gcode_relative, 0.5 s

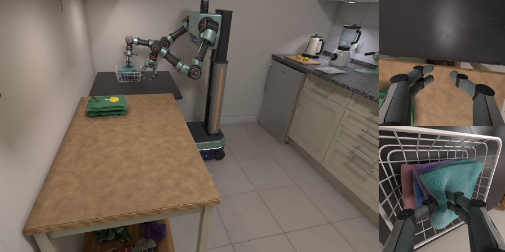R 652 -267 57, 11 41 -91, 0 91 41, 8, tips 0 -12 144, 12 12 145, -12 14 145. L 519 255 117, 27 -14 -95, -96 0 -27, 31, tips 0 24 145, 12 -24 146, -12 -23 146. Base. Camera 611 1829 632, -23 -84 -50, -97 23 5

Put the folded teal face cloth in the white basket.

T1 G91 G1 X-0.7 Y-2.3 Z-4.2 A-0.3 B-0.2 C0.1 S0.0
T2 G91 G1 X0.0 Y0.0 Z0.0 A0.0 B0.0 C0.0 S30.3
